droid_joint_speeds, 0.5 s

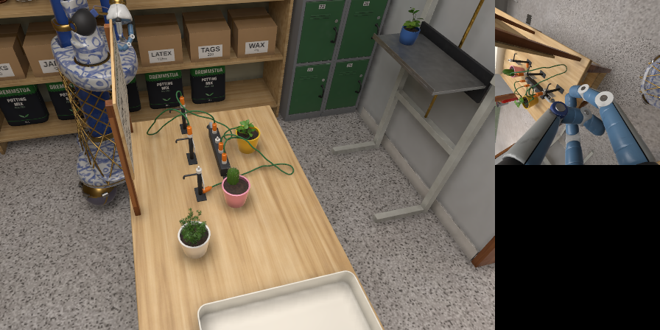R joints -22 -14 0 126 145 -48 66, 440 35 252, 53 -25 -81, -74 34 -58, 18, tips 0 28 103, 7 -9 143, -5 -9 143. Torso joints 494. Base. Camera 1725 -349 953, -55 43 -71, 57 82 5

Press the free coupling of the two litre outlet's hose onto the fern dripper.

[0.00, 0.00, 0.00, 0.00, 0.00, 0.00, 0.01, 0.88, 0.000, 0.000, -0.002, 0.000, 0.000, 0.000, 0.000, 0.000, 0.000, 0.000, 0.011, 0.241, -0.301]
